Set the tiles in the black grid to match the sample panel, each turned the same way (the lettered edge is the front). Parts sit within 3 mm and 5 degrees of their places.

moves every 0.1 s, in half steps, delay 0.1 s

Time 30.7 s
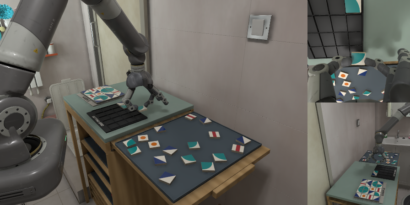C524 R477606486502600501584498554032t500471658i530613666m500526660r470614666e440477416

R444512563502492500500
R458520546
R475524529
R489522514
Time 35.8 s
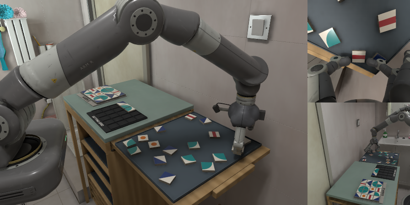C524 R573619422501600503541497591041t500466658i530624657m500531660r470622659e490505386

hold
hold
hold
R500504502
R500510502
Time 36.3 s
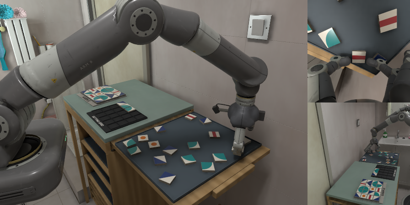C524 R572619422501600503541497591041t500466658i530624657m500531660r470622659e490505387

R500512502
R500508502
R500504500
hold
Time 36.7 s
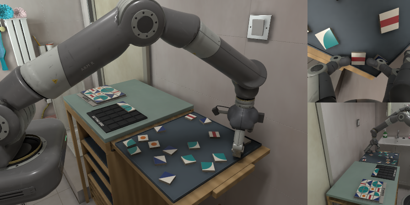C524 R572621422501600503541497591041t500466658i530624657m500531660r470622659e491506387

hold
hold
Rt500505500m500496500r500502498
Rt500506500m500495500
Rm500495500
